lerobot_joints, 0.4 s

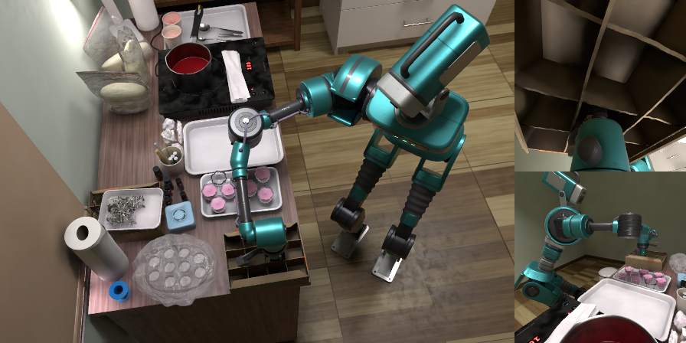R joints 123 37 -107 79 -86 73 -125, 510 -152 4, 0 1 -100, -24 -97 -1, 0. Torso joints 320. Camera 893 135 1221, -41 -34 -84, -56 83 -6
{"j1.pos": 122.6, "j2.pos": 37.3, "j3.pos": -107.4, "j4.pos": 79.1, "j5.pos": -85.9, "j6.pos": 73.1, "j7.pos": -124.7, "grip.pos": 0, "t1.pos": 319.8}

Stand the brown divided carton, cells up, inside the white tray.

{"j1.pos": 128.7, "j2.pos": 43.1, "j3.pos": -105.2, "j4.pos": 86.2, "j5.pos": -84.0, "j6.pos": 79.5, "j7.pos": -123.9, "grip.pos": 0, "t1.pos": 319.8}
